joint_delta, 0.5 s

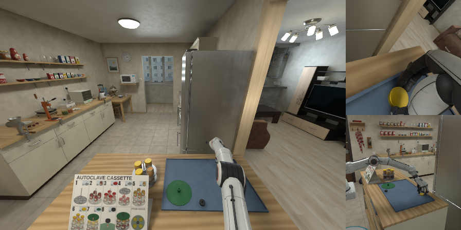R joints 14 66 46 -51 54 53, 859 -283 27, 0 0 -100, 50 -87 0, 46, tips 21 30 177, 34 98 179, 9 98 179, -14 57 93, -31 56 85. Torso joints 574. Base. Camera 36 155 819, 93 0 -37, 0 -100 0

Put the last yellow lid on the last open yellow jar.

R493465531498508500485t501507498i500499499m500498499r500500493l501502494 B500500500
